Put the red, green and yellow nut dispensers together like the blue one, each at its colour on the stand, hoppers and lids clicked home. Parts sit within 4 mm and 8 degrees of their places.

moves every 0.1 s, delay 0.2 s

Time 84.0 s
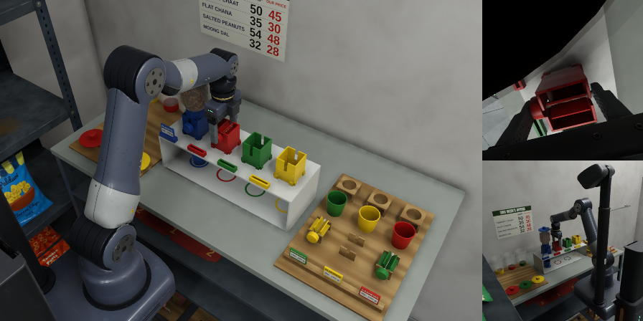C544 R487715507500600500558500582081e448621440

R500505499
R499505499
R499504499
hold
R500501499
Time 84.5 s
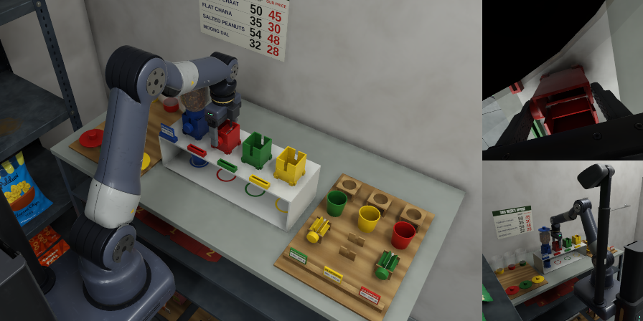C544 R487718507500600500558500582081e448622441

hold
hold
R500499499
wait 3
R500500499500500500519
hold
hold
R500499499
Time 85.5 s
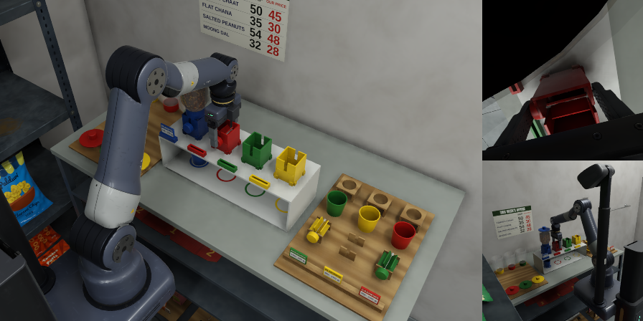C544 R487718507500600500558500582088e448622441

hold
hold
R500497499
R500490499
R501483498
R503476496
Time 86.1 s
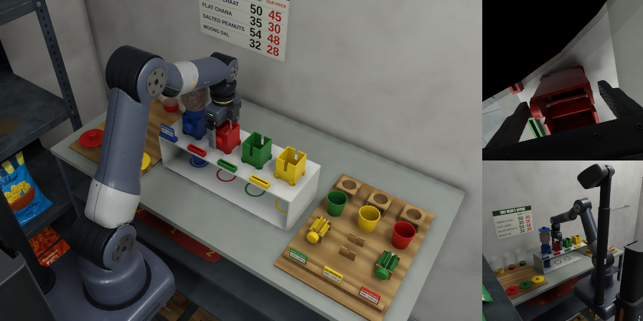C544 R487717507500600500558500582100e448622441

R510473491
R521475482
R531479475
R538483469
R540488467499500499500
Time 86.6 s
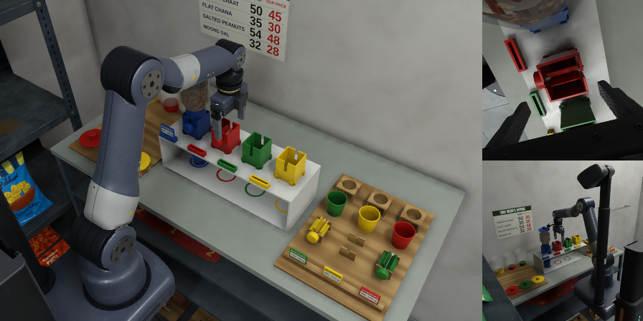C544 R494705501500600500558500582100e448620436

R541492466499500498500
R542495466499500498500
R541498466498500498500
R541501466498500498500
R542504466499500498500
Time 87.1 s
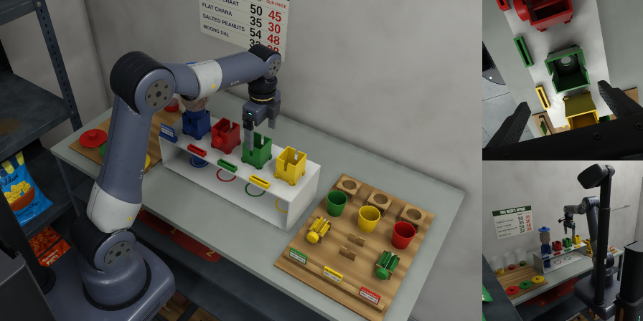C544 R516700484502600499558500582100e454619429

R542506466499500498500
R541507466499500498500
R541510466499500498500
R541512467499500498500
R540513468498500498500
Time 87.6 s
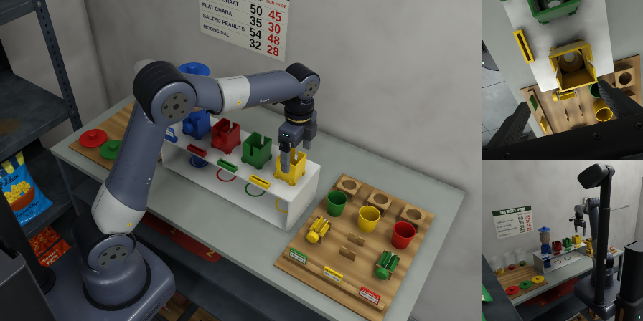C544 R538703465505600497558500582100e464622426

R539515468498500498500
R539517468499500498500
R539519468499500498500
R538519469499500498500
R538521469499500498500
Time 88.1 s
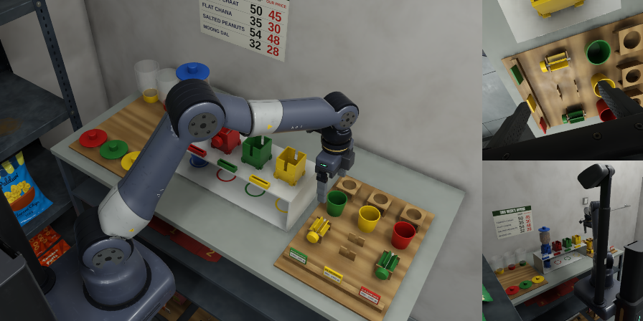C544 R560712448508600494558500582100e478629422

R537523470499500498500
R536526471499500497500
R536527471
R535529471499501498500
R532531474
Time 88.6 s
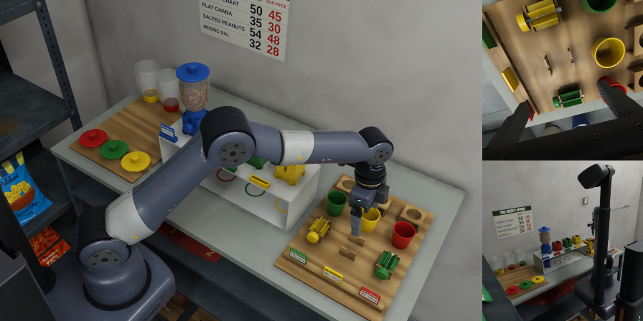C544 R580724431511599493558500582100e492642418

R526531479499500499500
R519529483
R511523490
R504514496
R501507499
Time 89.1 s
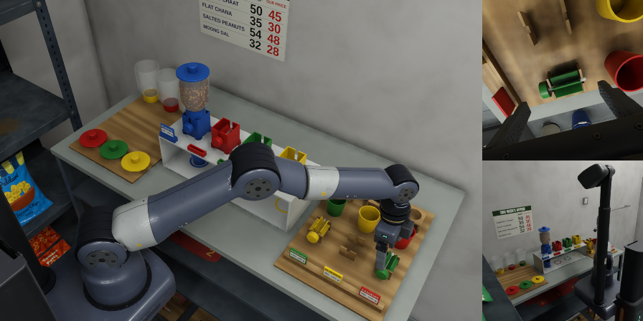C544 R595741419512599491558500581100e506661413

hold
hold
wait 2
R498498501
R497498501
hold
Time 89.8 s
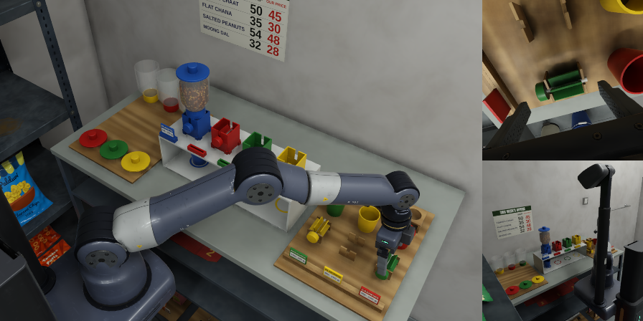C544 R596744419512599491558500581100e507664413

hold
R500504500500499499497
R500509500500499499497
R500515500
R500518500
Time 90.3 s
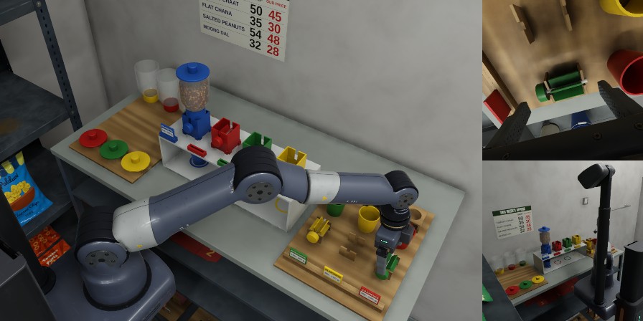C544 R595744419513599491558500582098e507663413

R500517500500499500500
R500512500
R499505499500500500500
R499501499
hold
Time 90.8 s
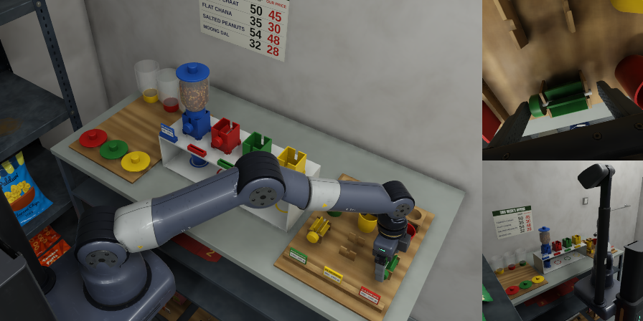C544 R596753419513599491557500582097e509667413

hold
R499499500500500500479
hold
hold
hold
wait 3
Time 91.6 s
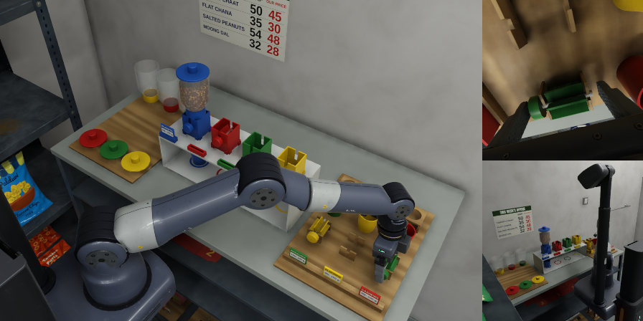C544 R596753419513599491557500582095e509668413

hold
R498498500
R499491500
R499483500
R497475500
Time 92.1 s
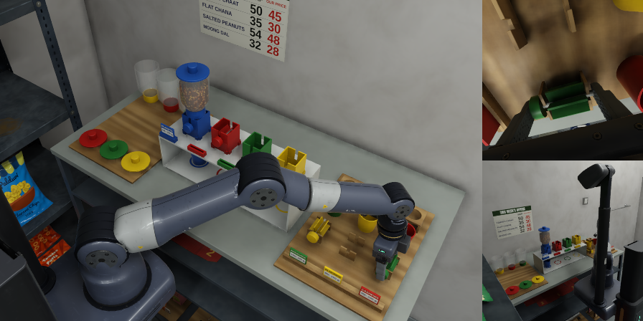C544 R596753419513599491557500582081e509667413

R493470502
R482467506
R471465510
R462467513
R457468515
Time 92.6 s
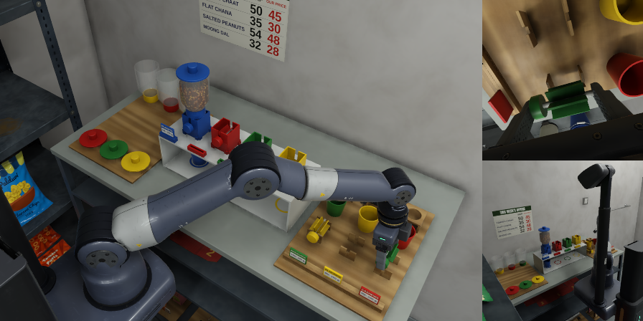C544 R592740421513599491557500582081e504658414

R455469517
R456471517
R454472519
R455473520
R455473522
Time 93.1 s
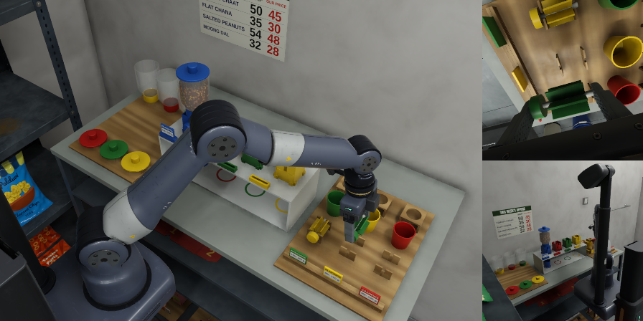C544 R571724429514599491557500582081e486635416

R457474523
R457476525500501501500
R457477527
R458478530
R460479533500500500500
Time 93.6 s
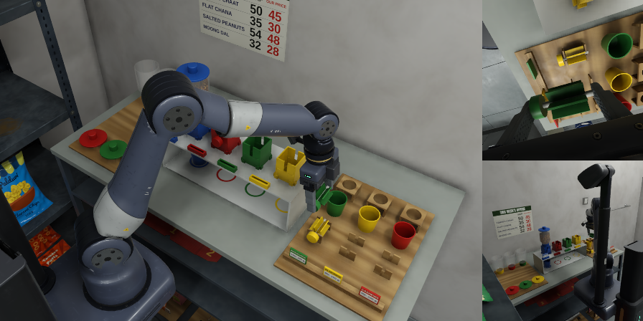C544 R547710442513599491557500582081e466621418

R462482536
R463484538
R467487540
R469490543
R472495546
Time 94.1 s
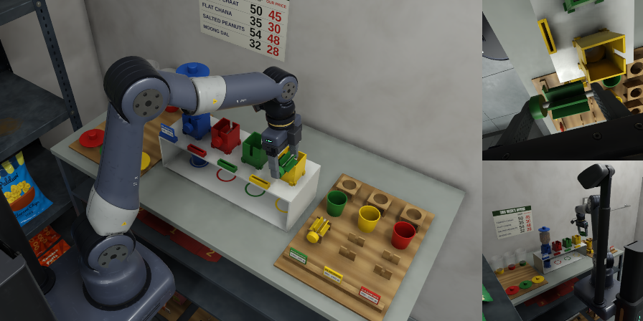C544 R526700460513599491558500582081e452616420

R475500547
R481506543
R487511535
R493515521
R497515509
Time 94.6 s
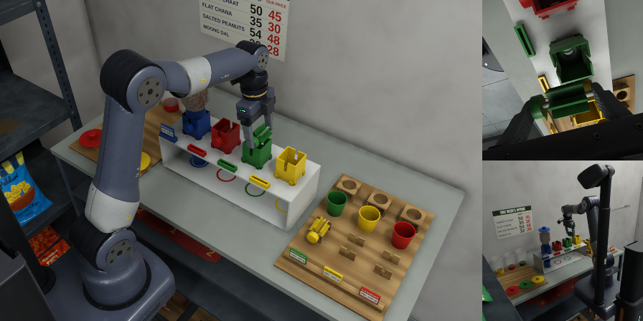C544 R512698485513599490558500582081e450618429

R500509502
hold
R500499499500501500500
hold
hold
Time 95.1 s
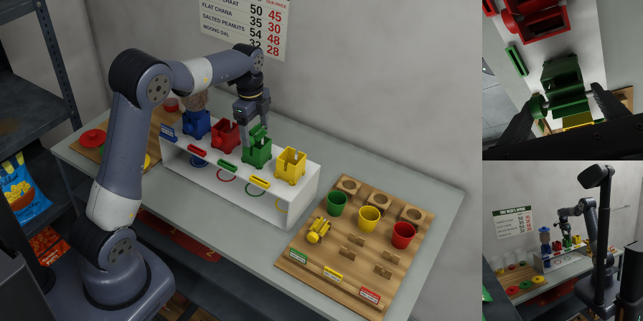C544 R510704491513599491558500582081e452620434

hold
hold
R500500498
R501500497
hold
R500499499
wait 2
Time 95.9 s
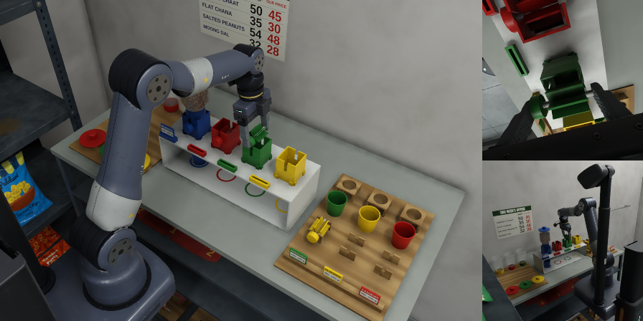C544 R511704491513599491558500581081e452620434

R500501499
R500503499501499499500
R500504499
R500504499
R500505499501500500500
R500506499
R500505499
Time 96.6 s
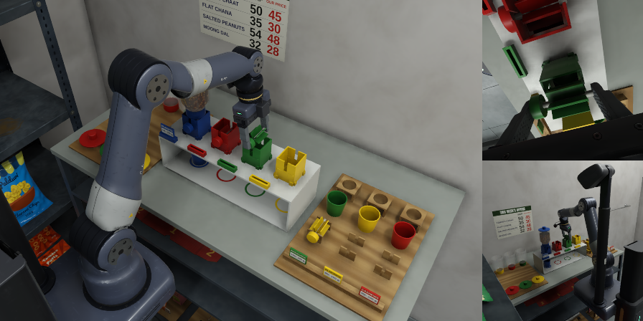C544 R511706491514599492558499582081e452620434

R500505499
R500504499
R500505499
R499505499
R499505499
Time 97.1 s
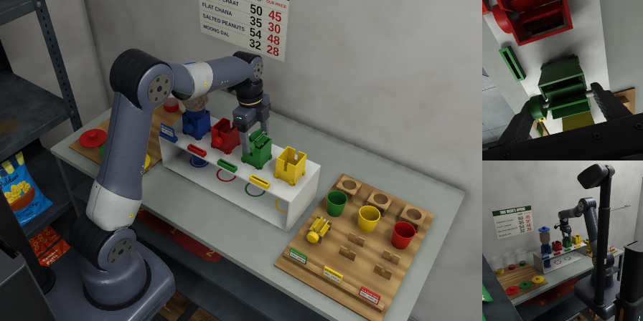C544 R511709491513599492558498582081e452620434

R500505499
R500505499
R500505499
R500505500
R500505500
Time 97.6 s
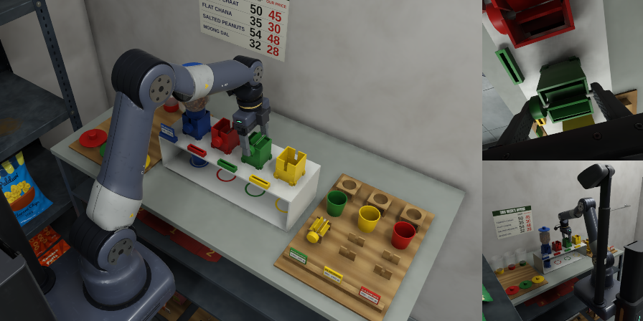C544 R511712491513599492558499582081e453621435

R500504499
R499504499
R499505499
R500505499
R500505499
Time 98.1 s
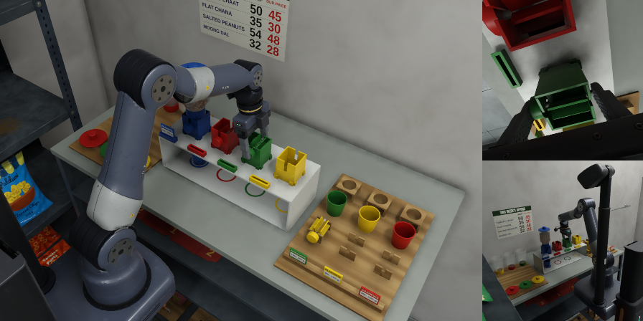C544 R511715491513599492558498582081e453621436

R500505499
R500505499
R500504499
hold
hold
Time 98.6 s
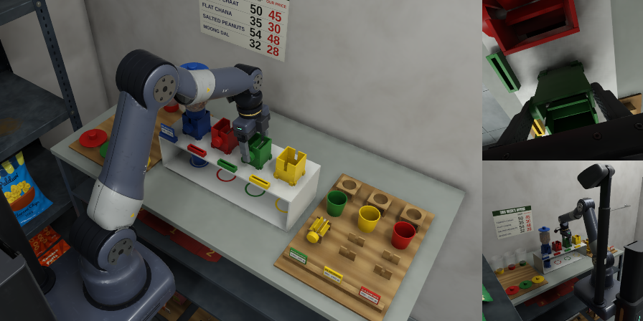C544 R511718491513599492558498582081e454622437

R500499499
hold
hold
hold
R500500499500500500519
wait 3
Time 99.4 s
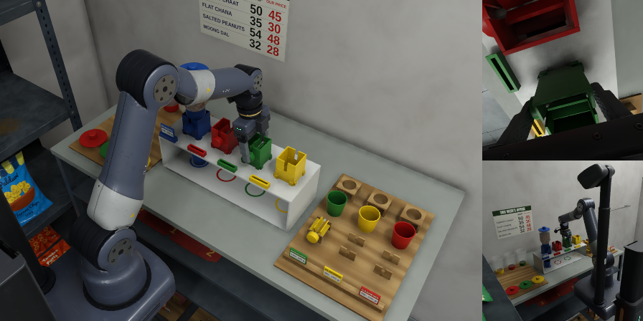C544 R511718491513599492558498582085e454622437

R500496500
R500489500
R501482498
R503475495
R511471489
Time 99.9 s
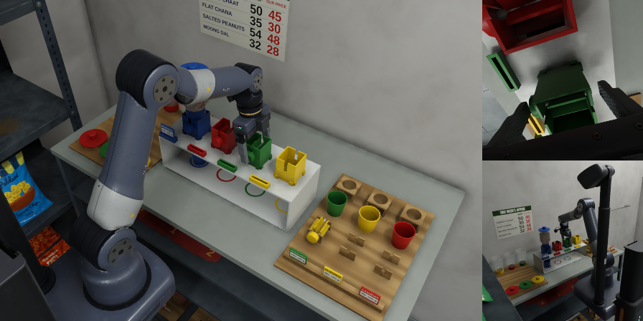C544 R511716491514599492558498582100e454622436

R522472480501500501500
R531477473501500502500
R538482467501500502500
R540491465501500503500
R541500464502500503500
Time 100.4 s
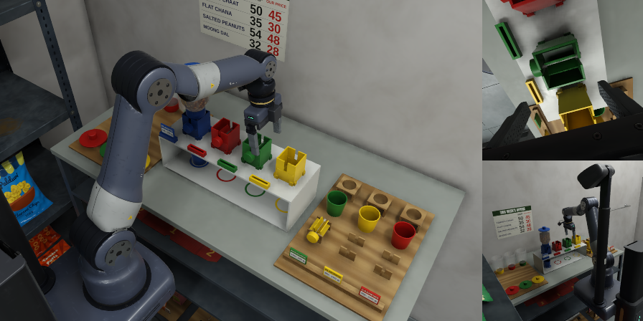C544 R520703483512599493558498582100e454620430

R539510465502500503500
R535521466502500503500
R531531469501500502500
R527539472501501502500
R523544475502501503500
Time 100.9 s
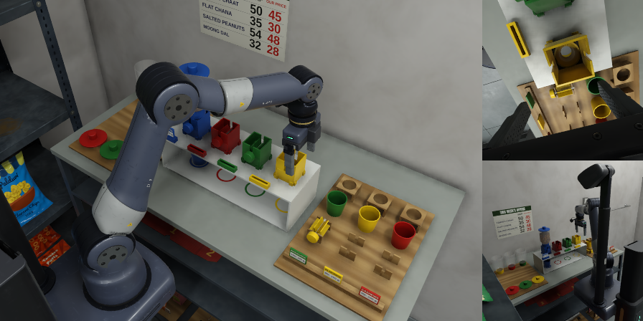C544 R541705464506600497557499582100e466623425

R519548478502500503500
R515548482501500502500
R510546486501500501500
R507542489
R503530494500500500500
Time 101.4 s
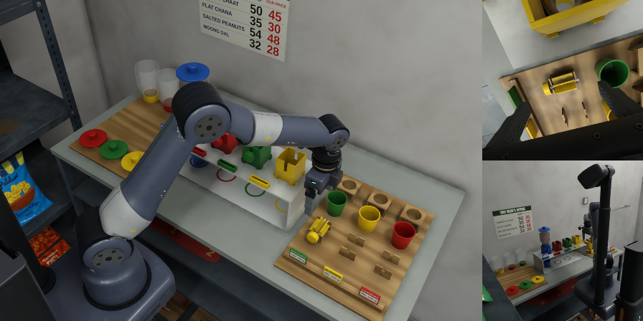C544 R553729451501600499558500581100e481633424

R501519498
R500507500
hold
hold
R499499499
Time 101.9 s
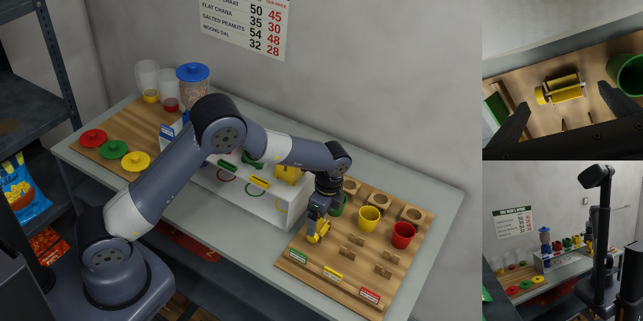C544 R555744448500600500558500581100e488639424

R499501499500500500497
R499505499
R499510499
R498516498
R498518498501500500500
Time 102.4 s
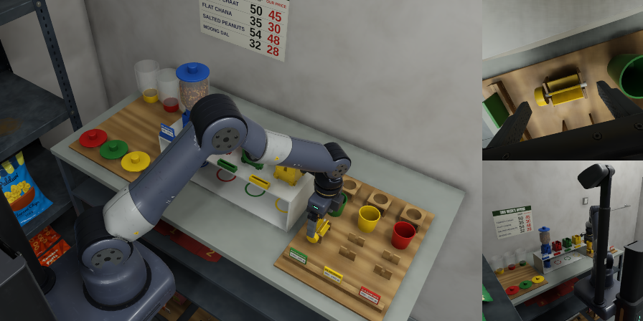C544 R555746448500600500558500581097e488639424

R499515499
R500510500
hold
hold
hold
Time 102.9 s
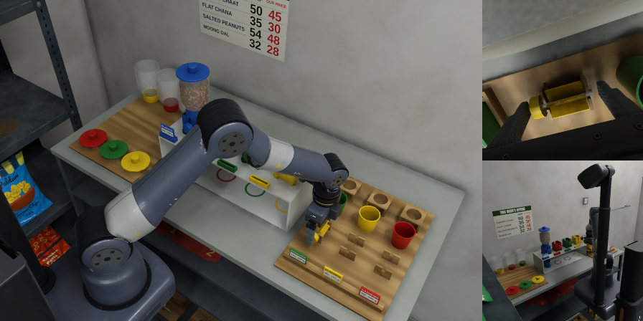C544 R555753448500600500558500581097e491643425

hold
hold
R498499500
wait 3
R500500500500500500479
hold
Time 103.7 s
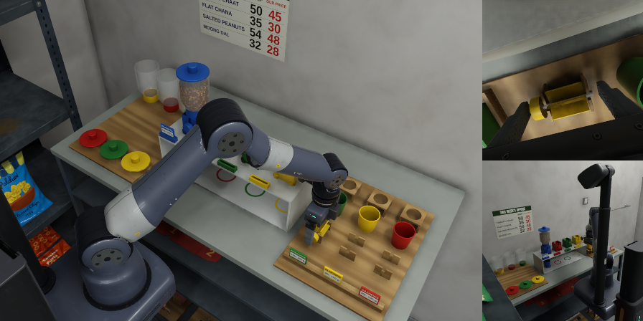C544 R554753448500600500558500581097e491643425

hold
R499499499
hold
hold
R499496500
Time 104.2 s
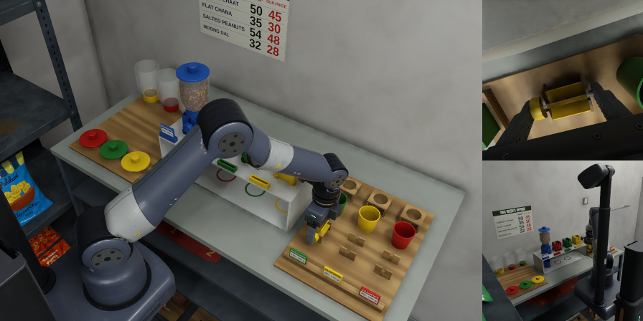C544 R554753448500600500558500581081e491643425

R499490500
R499482500
R499474500
R498467501
R496458504
R494452508
